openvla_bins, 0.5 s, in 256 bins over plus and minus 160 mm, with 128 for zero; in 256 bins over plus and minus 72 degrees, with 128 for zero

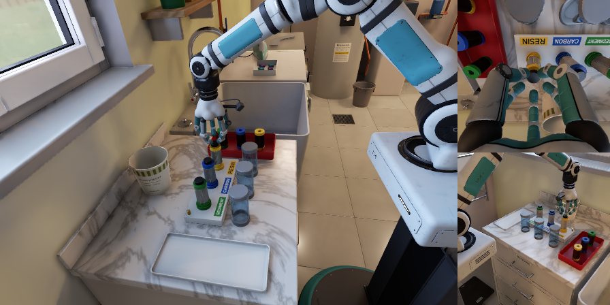R -51 -55 905, 8 80 59, -91 30 -29, 34, tips 0 -25 146, 23 -8 146, 15 20 146, -15 21 146, -24 -8 146. Base. Camera 650, -8 -81 -59

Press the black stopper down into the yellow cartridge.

128 129 129 128 128 128 41 128 132 128 125 129 128 125 125 128 130 125 128 132 129 128 128 128 128
